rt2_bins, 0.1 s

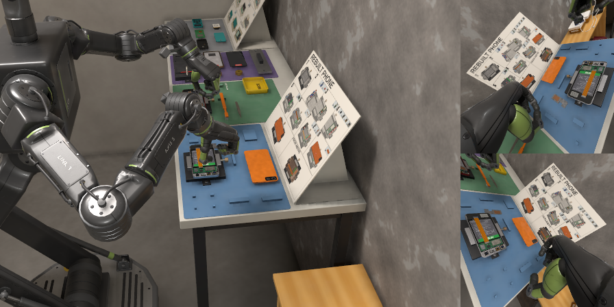R 474 -170 143, 0 0 -100, 86 51 0, 25, tips 17 19 107, 17 74 108, 6 43 74, -10 41 66, -22 40 59. L 473 166 144, 0 -1 -100, -85 52 -1, 0, tips 17 -39 106, 19 -51 108, 7 -44 68, -10 -41 61, -22 -40 55. Base. Camera 372 -1207 868, 10 82 -56, 99 -13 -1

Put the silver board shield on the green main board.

0 128 128 128 128 128 128 189 128 128 128 128 128 128 128 128 128 128 128 128 128 128 128 128 129 128 128 127 130 254 128 128 128 128 128 128 128 128 128 128 128 128 128 128 128 128 128 128
